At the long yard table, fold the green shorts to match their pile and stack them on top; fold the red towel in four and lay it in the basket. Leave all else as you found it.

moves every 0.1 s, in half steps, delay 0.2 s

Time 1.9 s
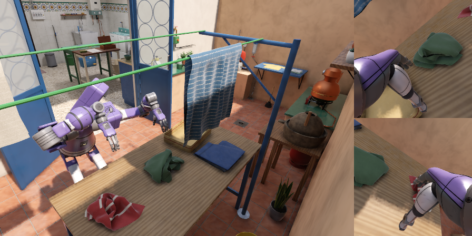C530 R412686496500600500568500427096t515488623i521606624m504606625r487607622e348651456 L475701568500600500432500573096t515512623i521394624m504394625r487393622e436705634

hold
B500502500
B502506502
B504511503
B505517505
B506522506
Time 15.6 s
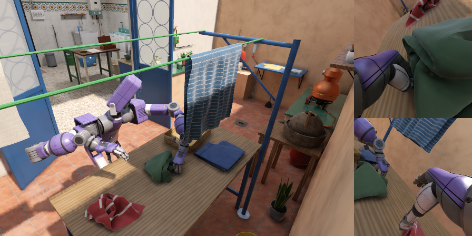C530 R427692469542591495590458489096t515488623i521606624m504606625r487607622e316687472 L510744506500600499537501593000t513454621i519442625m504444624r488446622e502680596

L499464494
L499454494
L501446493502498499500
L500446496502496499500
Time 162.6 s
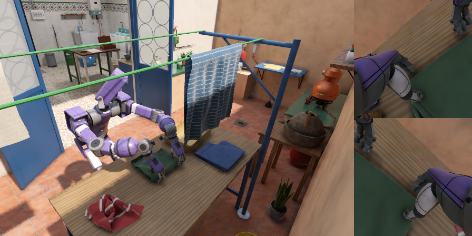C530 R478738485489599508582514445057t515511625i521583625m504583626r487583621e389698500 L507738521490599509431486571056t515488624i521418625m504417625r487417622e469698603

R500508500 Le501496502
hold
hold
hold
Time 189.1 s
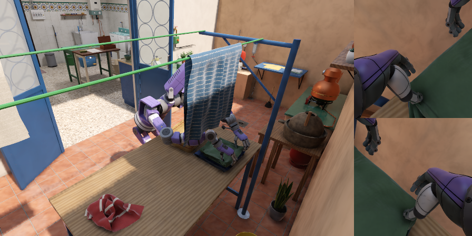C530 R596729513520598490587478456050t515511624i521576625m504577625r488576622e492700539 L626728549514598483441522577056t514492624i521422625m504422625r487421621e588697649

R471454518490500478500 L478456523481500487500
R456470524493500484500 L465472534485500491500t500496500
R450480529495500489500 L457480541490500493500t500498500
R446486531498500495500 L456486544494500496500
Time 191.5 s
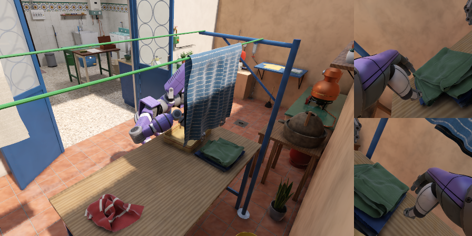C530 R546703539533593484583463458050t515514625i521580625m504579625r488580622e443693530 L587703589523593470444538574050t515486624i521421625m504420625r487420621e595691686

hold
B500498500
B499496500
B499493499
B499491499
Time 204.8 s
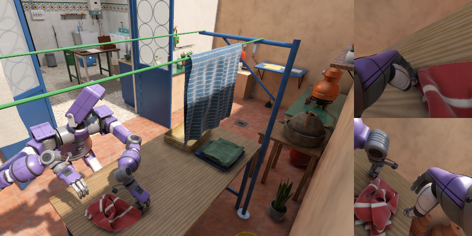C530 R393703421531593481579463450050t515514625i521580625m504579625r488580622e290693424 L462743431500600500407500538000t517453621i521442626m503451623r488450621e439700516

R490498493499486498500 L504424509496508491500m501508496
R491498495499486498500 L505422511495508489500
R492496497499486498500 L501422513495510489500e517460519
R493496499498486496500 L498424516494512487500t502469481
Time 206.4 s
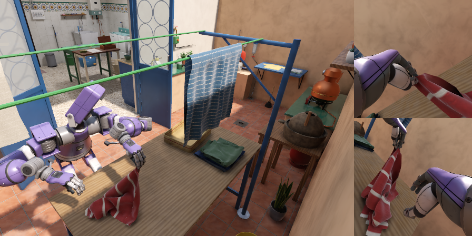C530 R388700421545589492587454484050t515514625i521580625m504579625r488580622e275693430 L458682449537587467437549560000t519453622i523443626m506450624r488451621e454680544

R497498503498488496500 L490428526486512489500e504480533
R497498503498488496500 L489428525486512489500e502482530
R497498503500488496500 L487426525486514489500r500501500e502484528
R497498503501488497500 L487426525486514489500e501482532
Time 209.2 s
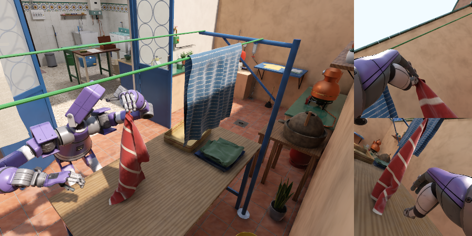C530 R388697425556582511580443516050t515514625i521580625m504579625r488580622e274695431 L447616468538548421479588543000t519453622i523443626m506450624r488452621e454666564

hold
hold
hold
hold
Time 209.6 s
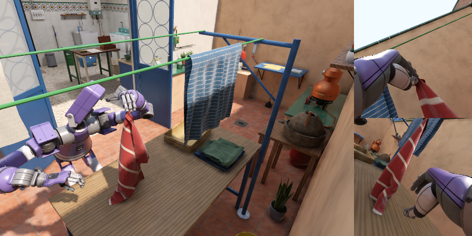C530 R388697425556582511580443516050t515514625i521580625m504579625r488580622e274695431 L447616468538548421479588543000t519453622i523443626m506450624r488452621e454666564

hold
hold
hold
hold
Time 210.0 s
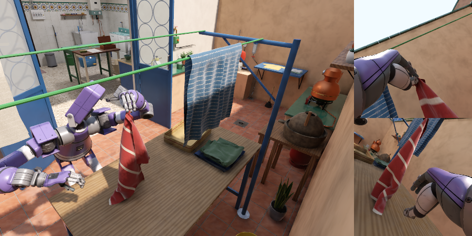C530 R388697425556582511580443516050t515514625i521580625m504579625r488580622e274695431 L447616468538548421479588543000t519453622i523443626m506450624r488452621e454666564

hold
hold
hold
hold
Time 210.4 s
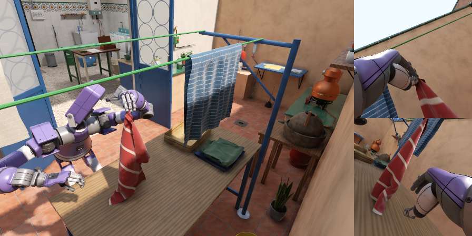C530 R388697425556582511580443516050t515514625i521580625m504579625r488580622e274695431 L447616468538548421479588543000t519453622i523443626m506450624r488452621e454666564

hold
hold
hold
hold
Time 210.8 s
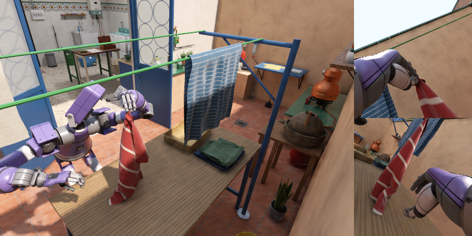C530 R388697425556582511580443516050t515514625i521580625m504579625r488580622e274695431 L447616468538548421479588543000t519453622i523443626m506450624r488452621e454666564

hold
hold
hold
hold
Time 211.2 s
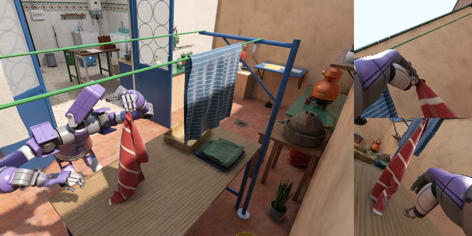C530 R388697425556582511580443516050t515514625i521580625m504579625r488580622e274695431 L447616468538548421479588543000t519453622i523443626m506450624r488452621e454666564

hold
hold
hold
hold
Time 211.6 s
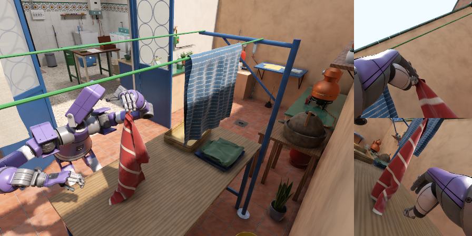C530 R388697425556582511580443516050t515514625i521580625m504579625r488580622e274695431 L447616468538548421479588543000t519453622i523443626m506450624r488452621e454666564

hold
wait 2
L504500494
L509504487
L518510477503500501500
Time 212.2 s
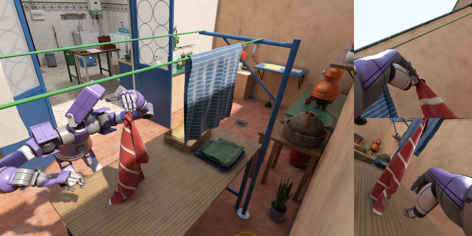C530 R388697425556582511580443516050t515514625i521580625m504579625r488580622e274695431 L447616468538548421479588543000t519453622i523443626m506450624r488452621e454666564

L525512469
L531518462503500501500
L536522457503500501500e501508482
L537524457503498501500
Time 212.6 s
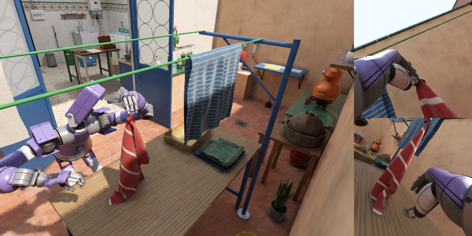C530 R388697425556582511580443516050t515514625i521580625m504579625r488580622e274695431 L451617464538549421479587544000t519453622i523443626m506450624r488452621e454667561

L536526457503498501500
L534528458503500501500
L536530459503500503500
L535534462503498503500
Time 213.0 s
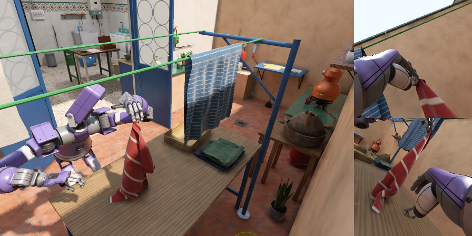C530 R388697425556582511580443516050t515514625i521580625m504579625r488580622e274695431 L458623455538551423478586546000t519453622i523443626m506450624r488452621e455669556

L534538463505498502500
L532540464
L531542466503498501500e500510485
L530544469503498503500
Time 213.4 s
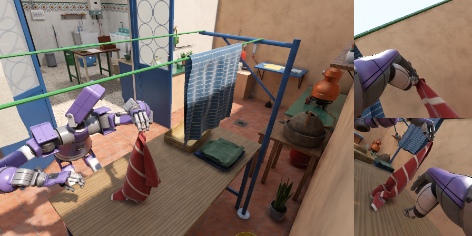C530 R388697425556582511580443516050t515514625i521580625m504579625r488580622e274695431 L466630446537554425476584549000t519453622i523443626m506450624r488452621e455673552

L528544470503498503500
L528548470505498502500
L526548471
L525548473503498501500
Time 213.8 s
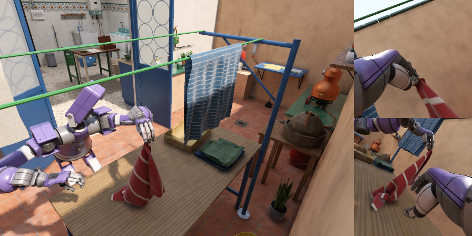C530 R388697425556582511580443516050t515514625i521580625m504579625r488580622e274695431 L472640439537557427474582551000t519453622i523443626m506450624r488452621e455676548

L523548474503498503500
L522548475505498502500
L524552476505498502500
L522552477503498503500
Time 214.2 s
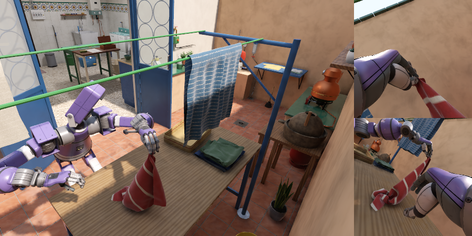C530 R388697425556582511580443516050t515514625i521580625m504579625r488580622e274695431 L479651433537560429472580553000t519453622i523443626m506450624r488452621e454681544

L522552477503496503500
L521552479505496502500e497514488
L521554479505496502500e497512488
L520554480503496503500
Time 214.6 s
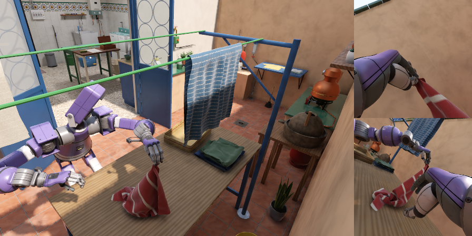C530 R388697425556582511580443516050t515514625i521580625m504579625r488580622e274695431 L483661428538563432470578555000t519453622i523443626m506450624r488452621e454685541

L520554480503496503500
L519556483505494502500
L518554485505494502500
L516552486503496503500
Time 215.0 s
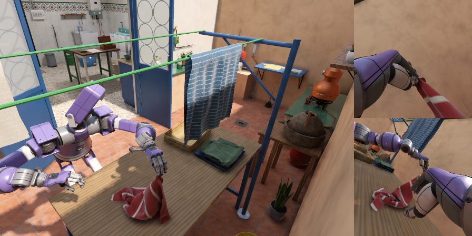C530 R388697425556582511580443516050t515514625i521580625m504579625r488580622e274695431 L488675424538566436466575557000t519453622i523443626m506450624r488452621e452690537

L514544487503496503500
L509532491
L505518496503498501500
hold
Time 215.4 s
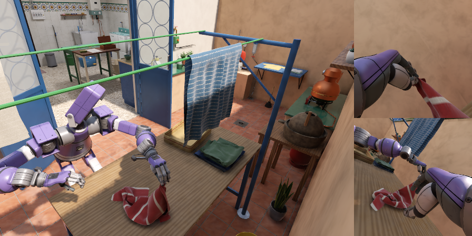C530 R388697425556582511580443516050t515514625i521580625m504579625r488580622e274695431 L491685421539569439463573558000t519453622i523443626m506450624r488452621e451693535

hold
L500500500
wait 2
L503506501
L506512504501500502500
L513524509503500503500
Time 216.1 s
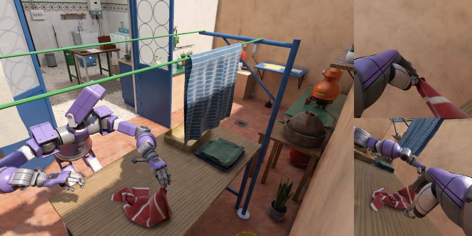C530 R388697425556582511580443516050t515514625i521580625m504579625r488580622e274695431 L492687421539570440462572558000t519453622i523443626m506450624r488452621e451694534

L519534513506500504500
L524544515509502505500e506500513
L525550517510502507500m499509495e507500515
L527552521510502507500e507504515
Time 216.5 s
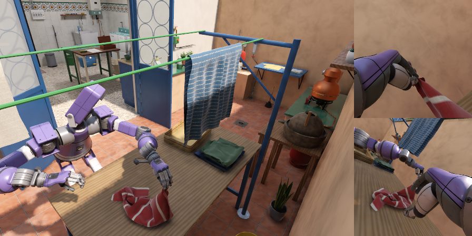C530 R388697425556582511580443516050t515514625i521580625m504579625r488580622e274695431 L494692422538572442461570560000t519453622i523443626m506450624r488452621e452696536

L527552521510502507500e504508514
L527552521509502505500e504504514
L524552520509502505500e503506512
L525552522510502507500
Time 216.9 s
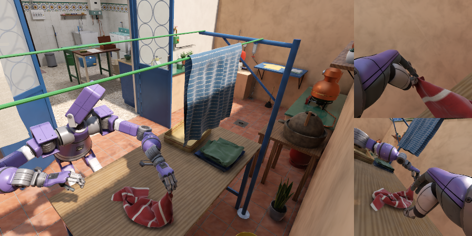C530 R388697425556582511580443516050t515514625i521580625m504579625r488580622e274695431 L500705427533578447459563566000t518452622i523442626m504452623r488452621e453696540

L522552521510504507500
L523554522509504505500
L523552522509504505500
L522552525509504505500
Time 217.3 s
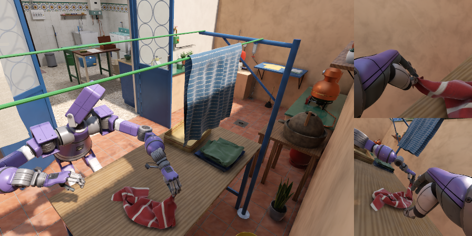C530 R388697425556582511580443516050t515514625i521580625m504579625r488580622e274695431 L505715431529582451458557571000t518452621i523442626m504452623r488452621e453698541

L522552525509504505500
L522554525509502505500
L520552524509504505500
L517548523509504505500
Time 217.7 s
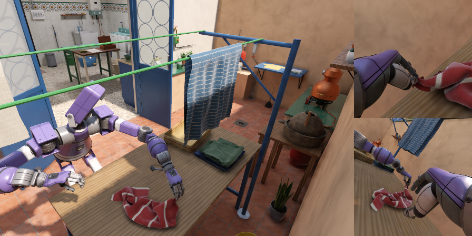C530 R388697425556582511580443516050t515514625i521580625m504579625r488580622e274695431 L509726437525586456458551575000t518452621i523442626m504452623r488452621e454700542

L514542522506504504500
L508526514503502503500
L506516508
L503506503502500499500
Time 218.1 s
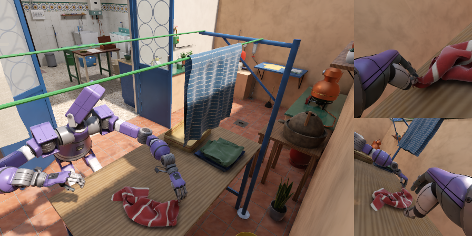C530 R388697425556582511580443516050t515514625i521580625m504579625r488580622e274695431 L513738442520589460459545579000t518452621i523442626m504452623r488452621e453704542

hold
hold
hold
hold
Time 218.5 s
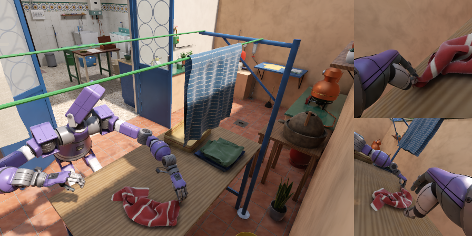C530 R388697425556582511580443516050t515514625i521580625m504579625r488580622e274695431 L514739443520590461459544580000t518452621i523442626m504452623r488452621e453705542

Lt502474484i497525489m501505497r500499500
L500498500t499487494i497516494m500500499r500496500
L501498502t498509502i499501498m500489502r500492500
L501498502t498511503i500502499m499491502r500492500
L501498502t497520503i500497498m500484503r500491500
Lt497523502i500492499m500483502r500490500
L500498500t499512501i500491500m500490501r500490500
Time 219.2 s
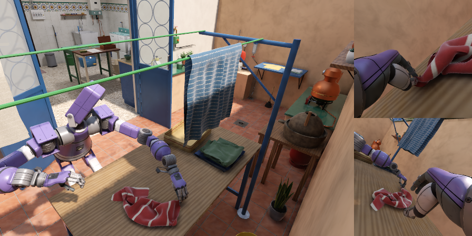C530 R388697425556582511580443516050t515514625i521580625m504579625r488580622e274695431 L514739443520590461459544580000t517456622i521441626m504446624r488445621e453705542

Lt500504500i500495501m500497500
hold
Lt500501500i500498500m500499500r500497500
L501500502t500503500i500496500m500497500r500496500
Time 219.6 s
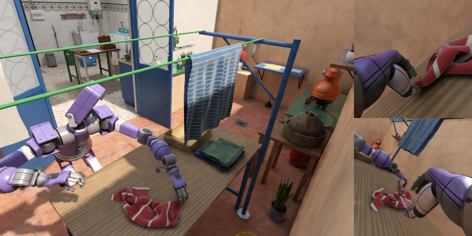C530 R388697425556582511580443516050t515514625i521580625m504579625r488580622e274695431 L514738443520590461459544580027t515475625i521433625m504432626r488434621e453704542

L499498503t500501500i500498500m500498500r500498500
Lt500506500i500494500m500494500r500494500
L501498502
L500498500
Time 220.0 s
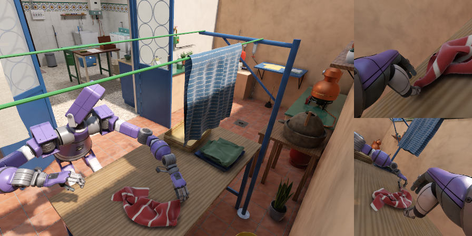C530 R388697425556582511580443516050t515514625i521580625m504579625r488580622e274695431 L514738443520590461459544580030t515476624i521431626m504430626r487430621e453704543

hold
hold
hold
L499492503501502502500
R501502502501500502500 L498482505503504501500
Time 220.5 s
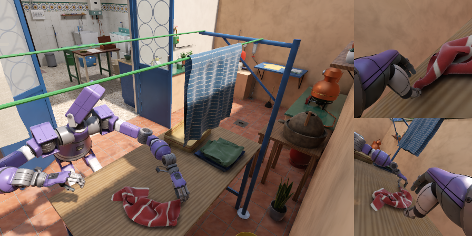C530 R388697425556582511580443516050t515514625i521580625m504579625r488580622e274695431 L514738444520590461459544580040t515481624i521426625m504425626r487425621e453704543

R504504505499500503500 L496466511503506503500
R510508507498500505500 L491454515506510504500
R516510510499500507500 L485442520511514504500e507462516
R519514513500500509500 L477438526513518505500e510458517
